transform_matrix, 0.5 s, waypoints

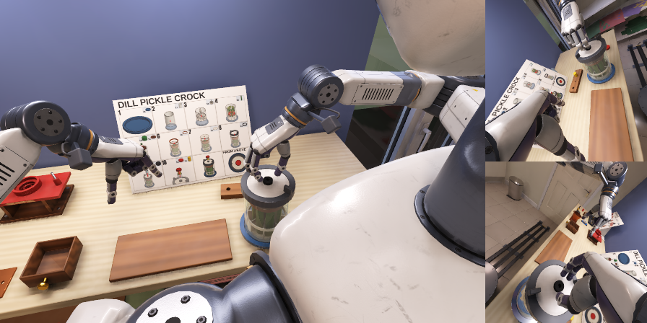R 411 -24 207, -1 -1 -100, 20 98 -1, 30, tips 15 24 124, 24 69 125, 6 69 125, -10 40 66, -22 39 59. L 486 265 217, 0 0 -100, -39 92 0, 69, tips 15 12 123, 15 -101 125, 7 -43 74, -10 -40 66, -22 -39 59. Base. Camera 2 203 621, 72 -29 -63, -39 -92 -2
right matrix: -0.979 0.204 -0.008 0.411 0.204 0.979 -0.008 -0.024 0.007 -0.009 -1.000 0.207; gripper: 0.030; thumb: 0.015 0.024 0.124; index: 0.024 0.069 0.125; middle: 0.006 0.069 0.125; ring: -0.010 0.040 0.066; little: -0.022 0.039 0.059
left matrix: -0.921 -0.389 0.001 0.486 -0.389 0.921 -0.002 0.265 0.000 -0.002 -1.000 0.217; gripper: 0.069; thumb: 0.015 0.012 0.123; index: 0.015 -0.101 0.125; middle: 0.007 -0.043 0.074; ring: -0.010 -0.040 0.066; little: -0.022 -0.039 0.059
base: 0.000 0.000 0.000

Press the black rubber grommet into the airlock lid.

right matrix: -0.979 0.205 0.001 0.415 0.205 0.979 0.000 -0.004 -0.001 0.000 -1.000 0.201; index: 0.023 0.069 0.125; middle: 0.007 0.069 0.125; ring: -0.010 0.040 0.065; little: -0.021 0.039 0.060
left gripper: 0.070; thumb: 0.015 0.011 0.123; index: 0.016 -0.105 0.124; middle: 0.007 -0.044 0.073; little: -0.021 -0.039 0.059
